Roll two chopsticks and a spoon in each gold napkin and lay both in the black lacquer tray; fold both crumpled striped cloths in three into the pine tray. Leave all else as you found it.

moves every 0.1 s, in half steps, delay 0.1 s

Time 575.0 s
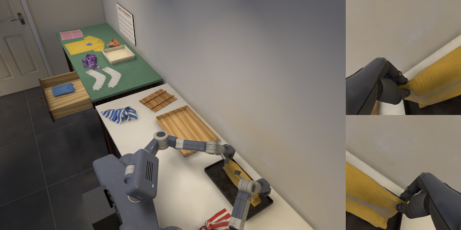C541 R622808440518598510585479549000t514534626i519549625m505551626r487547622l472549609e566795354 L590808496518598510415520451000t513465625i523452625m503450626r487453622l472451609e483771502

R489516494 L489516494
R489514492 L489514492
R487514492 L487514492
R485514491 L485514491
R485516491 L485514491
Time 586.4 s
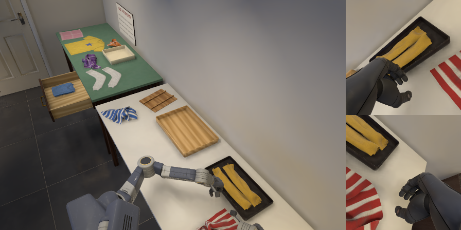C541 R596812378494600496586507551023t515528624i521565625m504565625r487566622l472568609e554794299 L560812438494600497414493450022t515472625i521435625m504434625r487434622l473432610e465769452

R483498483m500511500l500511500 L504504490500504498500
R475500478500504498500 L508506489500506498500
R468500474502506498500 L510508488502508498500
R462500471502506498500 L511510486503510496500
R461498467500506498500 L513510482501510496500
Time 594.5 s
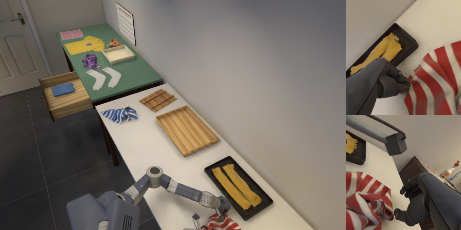C541 R565814369538593502593462503036t515522624i521572625m504572625r487573622l472575609e534820303 L571832419501600500409501459000t514457626i522452625m503446627r487453622l473452609e475781444

R502486474500484500500 L493474503503500496500
R503486472500484500500 L489468502503500494500
R505484472500484500500 L487464502503500492500
R505486472500484500500 L485462504503498492500
R502486474500484500500 L485460506503498492500
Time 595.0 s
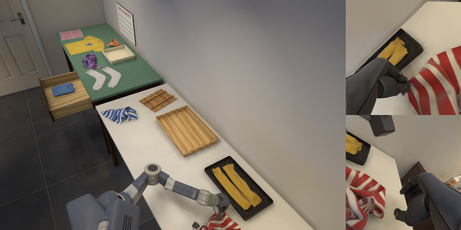C541 R566811362537593507591463517036t515522624i521572625m504572625r487573622l472575609e532822294 L569824420506600503409506459000t514457626i522452625m503446627r487453622l473452609e472778446

R502486476500486500500 L485462506504500490500e484484513
R504488476500486500500 L485464506504500490500
R503490480500488500500 L485468504503498492500
R501490484500490500500 L487472502503498494500
R500492488500494500500 L491480503
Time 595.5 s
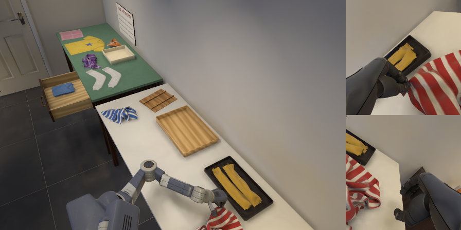C541 R567808356535593512588463529036t515522624i521572625m504572625r487573622l472575609e530824286 L565815422514599506410515458000t514457626i522452625m503446627r487453622l473452609e468775450

R499496492500496500500 L494486501502500498500
hold
L498498500
hold
hold
R500500502t500502500i500498500m500498500r500497500l500498500
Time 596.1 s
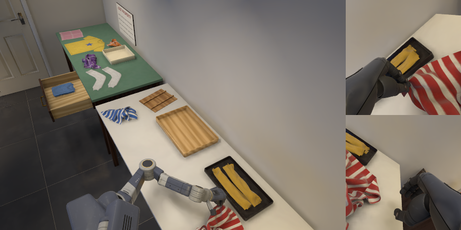C541 R567807355535593513587463532036t515522624i521572625m504572625r487573622l472575609e529824284 L564812422515599508411517458000t514457626i522452625m503446627r487453622l473452609e467774450

R501504504500500498500t500504500m500499500e499498494
R503508509503500496500t500502500m500498500l500498500e493502493
R504514513503500496500t500504500i500498500
R505518517501498494500t500499500i500501500m500501500
R506520521501498494500t500505499i500498500m500499500 L498498500
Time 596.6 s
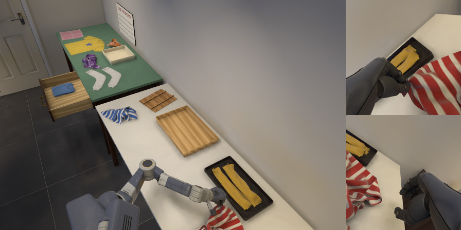C541 R568809357537592514586461532030t515525624i521570625m504570625r487570622l472573609e527824283 L564812422515599508411517458000t514457626i522452625m503446627r487453622l473452609e467774450

R508522524503498494500t500498500i501500500m500499500
R508524526503498492500m500499500
R508526524503500492500i500501500
R510528526503500492500
R510526526503498492500
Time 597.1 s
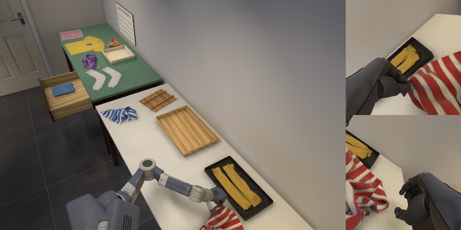C541 R571815363542590516583455532030t515525624i521570625m504569625r487570622l472572609e523827283 L564812422515599508411517458000t514457626i522452625m503446627r487453622l473452609e467774450

R508526526503498492500
R508524524503498492500e496502499
R506522521503498494500
R507518517503500496500
R504516515503498496500
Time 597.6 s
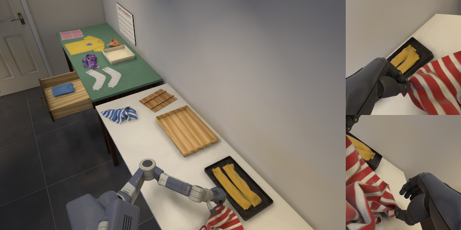C541 R574822370547586519580449532031t515524624i521570625m504569625r487570622l472572609e520829283 L564812422515599508411517458000t514457626i522452625m503446627r487453622l473452609e467774450

R502510511
R501506504500500498500
R502500502
hold
hold
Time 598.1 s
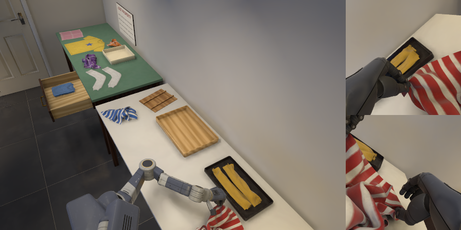C541 R575825373549585520579447532031t515524624i521570625m504569625r487570622l472572609e519829284 L564812422515599508411517458000t514457626i522452625m503446627r487453622l473452609e467774450

hold
R500502500
R502506500
R506510501
R508514501
R510516502
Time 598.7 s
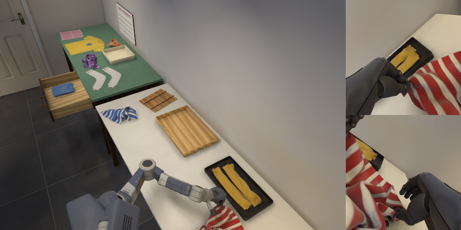C541 R576826374549585520579447532031t515524624i521570625m504569625r487570622l472572609e519829284 L564812422515599508411517458000t514457626i522452625m503446627r487453622l473452609e467774450

R510518502
R510518504
R510516504
R506512503
R504506501
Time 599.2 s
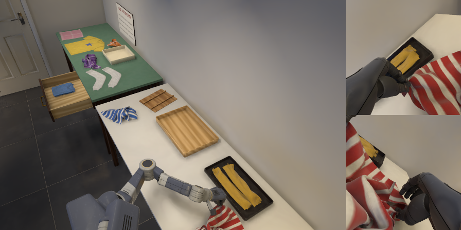C541 R579831375549585520579447532031t515524624i521570625m504569625r487570622l472572609e518830283 L564812422515599508411517458000t514457626i522452625m503446627r487453622l473452609e467774450

hold
R500502498
Rt500499501
hold
R498500500t499497501
Rt499502500i500497500m500496500r500495500l500496500
R502502500t500504500i500496500r500494500l500495500
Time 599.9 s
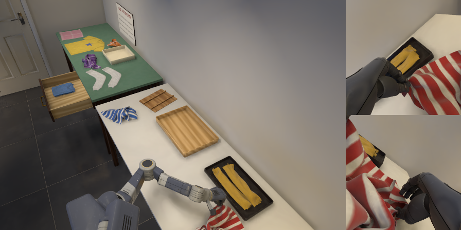C541 R580832375549585520579447532029t515526624i521570625m504569625r487570622l472572609e518830283 L564812422515599508411517458000t514457626i522452625m503446627r487453622l473452609e467774450

R504502501i500496500m500496500r500494500l500495500
R506500501t500503500i500496500m500495500r500494500l500494500
R506498501t500503500i500496500r500494500l500494500
Ri500496500m500495500r500494499l501494500
Rt500503500i500496500m500495500r500494499l501494500
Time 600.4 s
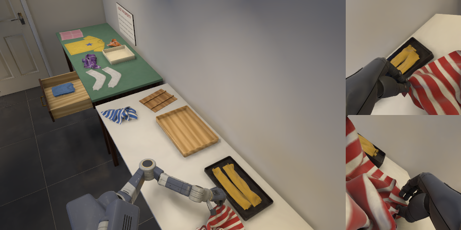C541 R581833375549585520579448532018t515531624i521564625m504563625r487561622l472564609e519829284 L564812422515599508411517458000t514457626i522452625m503446627r487453622l473452609e467774450

R498500500t500503500i500496500m500495500r500494500l500494500
Rt500504500i500495500m500495500l500494500
Rt500504500i500495500m500495500r500495500l500494500
Rt500504500i500495500m500495500r500494500l500494500
Rt500504500i500495500m500495500r500494500l500494500
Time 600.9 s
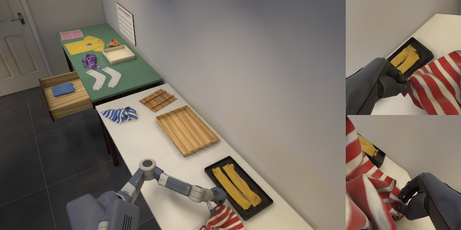C541 R582833376549585520579447532006t515536624i521557625m504555625r487553622l472555610e519829284 L564812422515599508411517458000t514457626i522452625m503446627r487453622l473452609e467774450

Rt500504500i500495500m500495500
Rt500504500i500495500m500495500
Rt500505500i500494499m500496500
Rt500507499i500494498
Rt500506499i500496499
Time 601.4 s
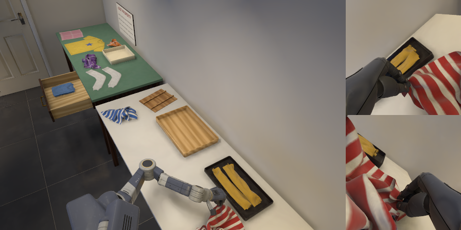C541 R582833376549585520579447532000t515538625i521552626m504549626r487547622l472549610e519829284 L564812422515599508411517458000t514457626i522452625m503446627r487453622l473452609e467774450

Rt501509497i499494498m500496498
R498496500t501514495i499491497m501495497 Lt503478492i498511496
R498492498502498500500t502520492i498488495m501493496 L498498500500500498500
R500488498504496501500t502521492i499488495 L496496499m501509495
R500482498506494501500e510494490 L496494499500500498500
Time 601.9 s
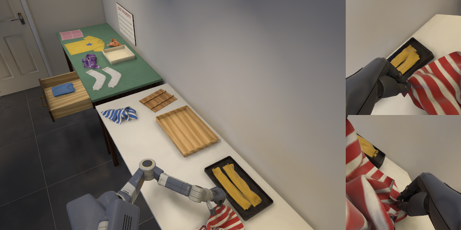C541 R582832375548585521579447533000t514540625i521551626m504548626r487547622l472549610e519829284 L564812422516598508411518458000t514457626i523453625m503446627r487453622l473452609e466774451

R500474498508492501500 L496492499501500496500
R500472498508492503500 L494492499
R500470498508490503500 L494490499503500496500
R500468498510490504500 L494488501503500494500
R499466496510490504500 L489484502503500494500
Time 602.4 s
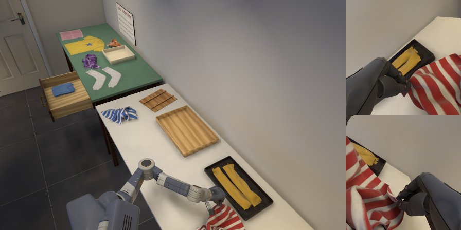C541 R582825376544584530577447535000t515540625i523550625m504548626r487547622l472549610e521828281 L564810423519598509411521458000t514457626i523453624m503446627r487453622l473452609e465774451

R496460497511488504500 L486480502503500492500
R499456496513486504500 L483476505504500490500
R497454495513486506500e522480477 L481472507504498490500e480490509
R497450495513484506500 L479468506506498491500e478488510
R497448495515484507500 L478464508506500491500e476492510
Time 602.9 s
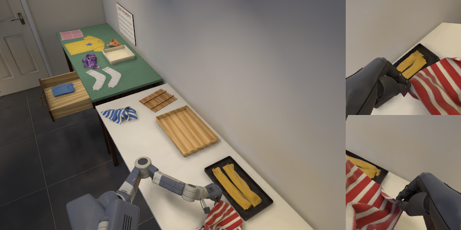C541 R581814376536582544575447538000t515540625i523550625m504548626r487547622l472549610e525825276 L560803424526596512414529459000t514457626i523453624m503446627r487453622l473452609e461773453

R495446495517482507500 L476462510504500489500e474490510
R495444495517482507500 L474460512506498489500
R497442495517482507500 L472458511506498489500
R495442495517482507500 L472460509506498489500
R495444495515484507500 L474460512506498489500t503478492
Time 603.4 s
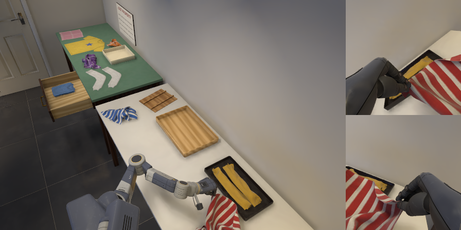C541 R580799375522576561572445542000t514541625i523549625m504548626r487547622l472549610e531818269 L554793427536592518418540460000t514457625i523453624m503446627r487453622l473452609e453770456

R495448495515484507500e522464475 L474460512506500487500
R497450495515484507500e520464475 L474462512506500489500
R495452495515484507500 L474464510506498491500
R494454497513484506500 L476464508506498491500
R496460497511486506500 L478468508504500490500e473490504
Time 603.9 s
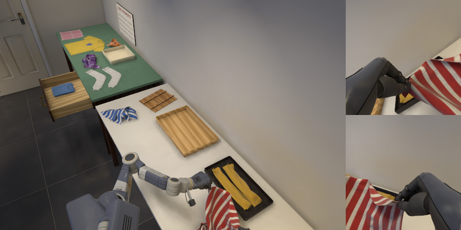C541 R579785375507567573569443545000t514541625i523549625m504548626r487547622l472549610e537809263 L547782431545586523423551461000t514457625i523453625m503445627r487453622l473452609e445769458

R496466497511488506500 L482474509503500492500
R496470497509492506500 L485478507503500492500
R496476499508494503500 L487482504503500494500
R496484499504494503500 L489486502503500496500
R498490500 L494492501
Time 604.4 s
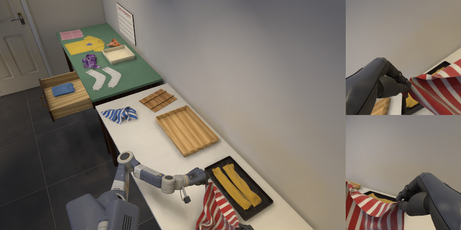C541 R578776375497561579567443547000t514541625i523549625m504548626r487547622l472549610e539805261 L544776433550582526426557463000t514457625i523453625m503445627r487453622l473452609e439768459

R498494500502498500500 L496496501
L498498500
R498500498
hold
hold
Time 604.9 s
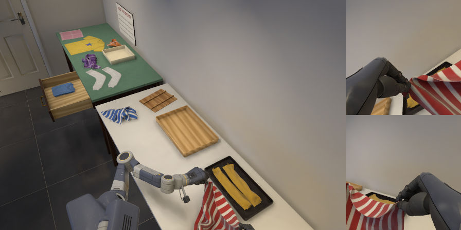C541 R578776375496561579567443547000t514541625i523549625m504548626r487547622l472549610e539804261 L543776433551582526427557463000t514457625i523453625m503445627r487453622l473452609e438768459

hold
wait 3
R496494499 L496494499500498498500
R496490499 L496490499
R494484499500500498500 L494482499500500498500
R494476499502500498500 L492476499503500496500
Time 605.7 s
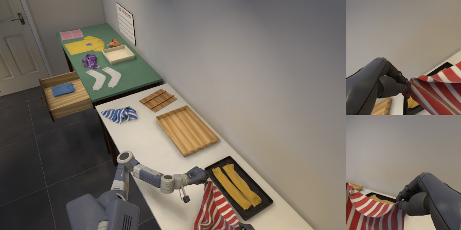C541 R577774375496561579567443547000t514541625i523549625m504548626r487547622l472549610e540804261 L543774433551582526427558462000t514457625i523453625m503445627r487453622l473452609e438767459

R492468499503500496500 L490468500503500496500
R492462497505500497500 L490462500503500494500e491482503
R490456496505500497500e516478499 L489456502503500494500e490478500
R490450498505500497500e518472499 L488452500503500494500e492480501
R488444498505498497500e512484502 L486446502503500492500e492480501
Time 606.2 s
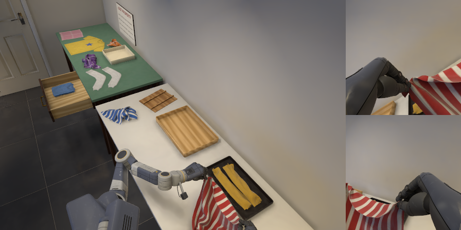C541 R576765374498558581565439545000t514541625i523549625m504548626r487547622l472549610e543800261 L541764434555579528430562464000t514457625i523453625m503445627r487453622l473452609e436763459

R488444498507498495500e517474505 L486444502503500492500e490480500
R488440498507500495500 L486440502504500490500e492478499
R489436496505500495500 L486438502506500491500e492478499
R487436496505498495500 L484434501506500491500e488476500
R488436498507498495500 L483434503506500491500
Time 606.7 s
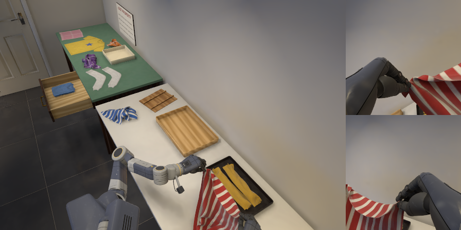C541 R573749374499554584562434543000t514541625i523549625m504548626r487547622l472549610e548792262 L538749435561573531435568467000t514457625i523453625m503445627r487453622l473452609e434757459

R488434498507500495500 L483434503506500491500
R486434498507500495500 L486436502504500490500e509492497
R486436498507498495500 L486436502504500490500e514502500
R488436498507498495500 L484436501503500492500e512500502
R489438496507500495500 L484440501505500493500e522504500
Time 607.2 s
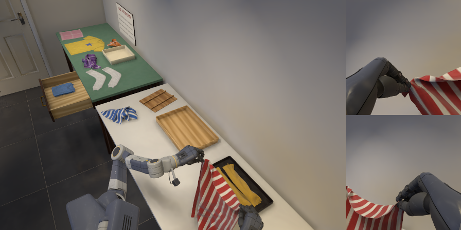C541 R570731374500549587559429540000t514541625i523549625m504548626r487547622l472549610e552782264 L534731436566567534441575469000t514457625i523453625m503445627r487453622l473452609e434754459

R487442496505500495500 L486442502505500493500e524504500
R488446498505498497500 L487446502503500492500e516496499
R490448498505498497500 L488450500503500492500e518498499
R490454496505500497500 L487454502503500492500e525504498
R492460497505500497500 L490458500503500494500e520500499
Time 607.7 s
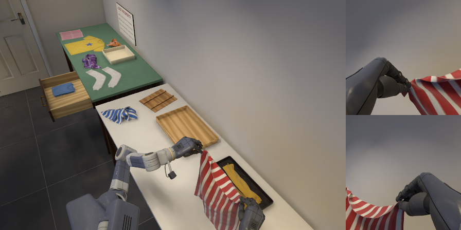C541 R568716373501545589556426537000t514541625i523549625m504548626r487547622l472549610e556773266 L531716436571561536446579472000t514457625i523453625m503445627r487453622l473452609e439753458

R492468499 L492466501503500494500e517496497
R494472499503500496500 L492474499e514500498
R494480497 L494482499e510500500
R496488497 L494486499500500498500
R496494497
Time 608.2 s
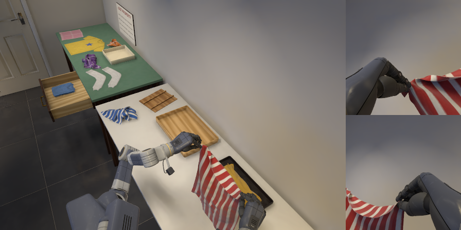C541 R567709373502543590554424535000t514541625i523549625m504548626r487547622l472549610e557767267 L530709437573558537448581474000t514457625i523453625m503445627r487453622l473452609e443753458

hold
L498500500
hold
hold
hold
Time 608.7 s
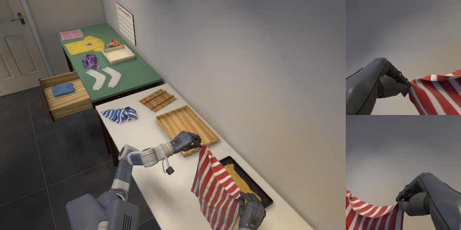C541 R567708373503543590554424535000t514541625i523549625m504548626r487547622l472549610e557767267 L530708437573558537449582474000t514457625i523453625m503445627r487453622l473452609e443752458

hold
R498498500
hold
hold
hold
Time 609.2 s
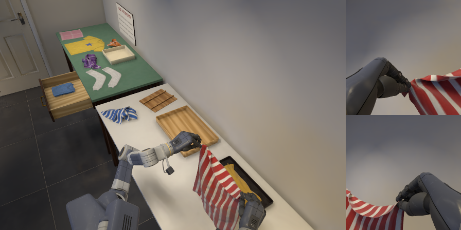C541 R567708373502543590554424535000t514541625i523549625m504548626r487547622l472549610e557767267 L530708437573558537449582474000t514457625i523453625m503445627r487453622l473452609e443752458

hold
hold
hold
hold
hold
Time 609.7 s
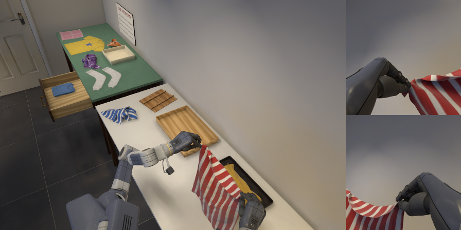C541 R567708373503543590554424535000t514541625i523549625m504548626r487547622l472549610e557767267 L530708437573558537449582474000t514457625i523453625m503445627r487453622l473452609e443752458

hold
hold
hold
hold
hold
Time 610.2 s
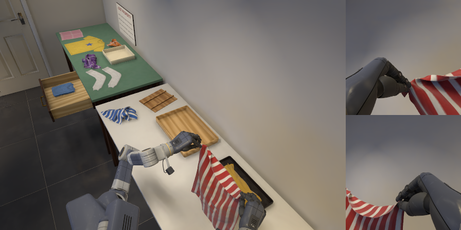C541 R567708373503543590554424535000t514541625i523549625m504548626r487547622l472549610e557767267 L530708437573558537449582474000t514457625i523453625m503445627r487453622l473452609e443752458

hold
hold
hold
hold
hold
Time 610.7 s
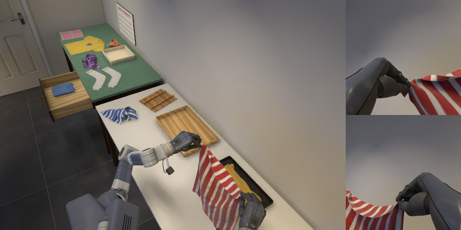C541 R567708373503543590554424535000t514541625i523549625m504548626r487547622l472549610e557767267 L530708437573558537449582474000t514457625i523453625m503445627r487453622l473452609e443752458

hold
hold
hold
hold
hold
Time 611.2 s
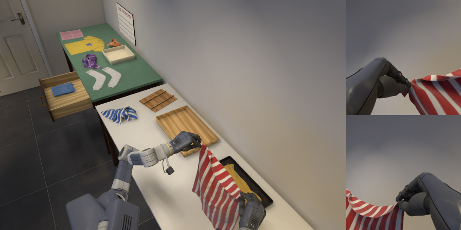C541 R567708373503543590554424535000t514541625i523549625m504548626r487547622l472549610e557767267 L530708437573558537449582474000t514457625i523453625m503445627r487453622l473452609e443752458

hold
hold
hold
Le523514498
Le545530496
Le556534491
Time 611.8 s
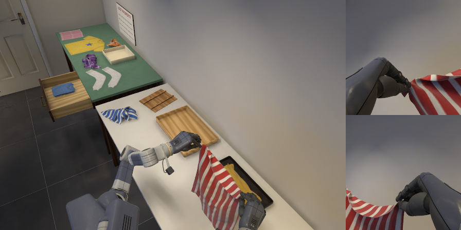C541 R567708373503543590554424535000t514541625i523549625m504548626r487547622l472549610e557767267 L530708437573558537449582474000t514457625i523453625m503445627r487453622l473452609e445754458

Le546528492
hold
hold
hold
B500502500
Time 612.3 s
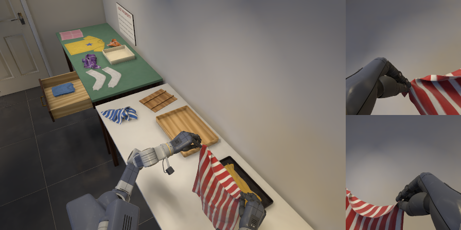C541 R567708373503543590554424535000t514541625i523549625m504548626r487547622l472549610e557767267 L530708437573558537449582474000t514457625i523453625m503445627r487453622l473452609e453759456

B499507500
B499514500
B498520500
B497526500
B497532500
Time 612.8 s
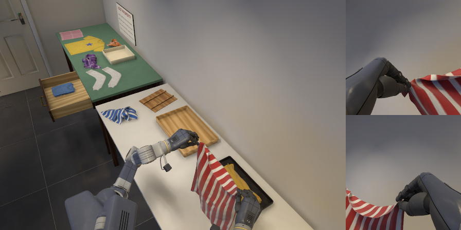C541 R563708378502543590554424535000t514541625i523549625m504548626r487547622l472549610e554767272 L526708442573558537449582474000t514457625i523453625m503445627r487453622l473452609e450759461

B497538500
B496543500
B495548500
B494553501
B494558501
